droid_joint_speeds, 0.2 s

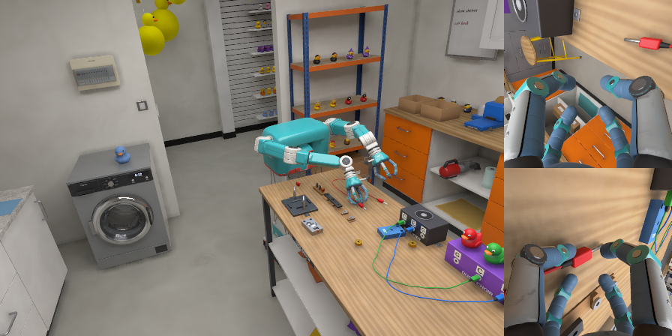R joints 101 20 -88 51 -119 64 -62, 727 -68 30, 70 -13 -70, 36 -78 51, 39, tips 0 -26 123, 27 0 123, 0 26 123, -27 0 123. L joints 110 14 -84 24 -101 63 -93, 760 84 142, 69 6 -72, -45 -74 -50, 40, tips 0 27 123, 27 0 123, 0 -27 123, -27 0 123. Torso joints 323. Base. Camera 1793 -1092 927, -83 35 -43, 43 90 -9

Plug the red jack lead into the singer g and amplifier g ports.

[-0.05, -0.08, -0.01, -0.17, 0.00, -0.08, -0.07, 0.69, 0.000, 0.000, 0.000, 0.000, 0.000, 0.000, 0.000, 0.000, 0.000, 0.000, 0.000, 0.000, 0.00, -0.03, 0.01, -0.06, 0.01, 0.00, -0.03, 0.69, 0.000, 0.000, 0.000, 0.000, 0.000, 0.000, 0.000, 0.000, 0.000, 0.000, 0.000, 0.000, 0.000, 0.000, 0.000, 0.00]
